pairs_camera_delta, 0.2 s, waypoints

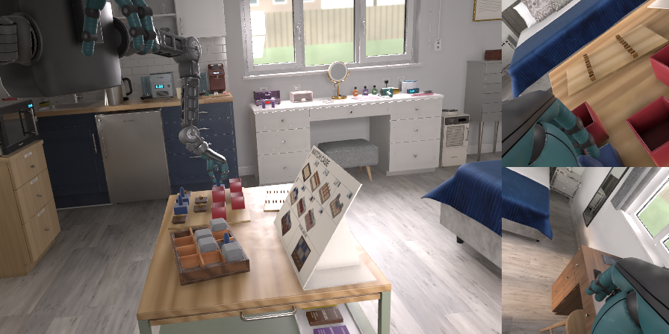R -193 -176 599, 7 96 28, 91 6 -41, 96, tips 15 -12 123, 21 106 124, 4 106 125, -13 107 122. L -137 54 1742, 5 96 26, -100 7 -6, 11, tips 15 -32 125, 24 -56 126, 7 -59 126, -10 -40 66. Base. Camera 590, -7 -96 -28

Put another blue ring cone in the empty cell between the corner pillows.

R: thumb thumb_x=+0 thumb_y=+0 thumb_z=+0 | L: position x=+0 y=-7 z=-2 grip=-11 thumb thumb_x=+0 thumb_y=-10 thumb_z=-3 index index_x=+0 index_y=+0 index_z=-1 middle middle_x=-1 middle_y=+6 middle_z=-2 ring ring_x=+0 ring_y=+0 ring_z=-3 | base forward=+0 left=+0 turn_left=+0.0
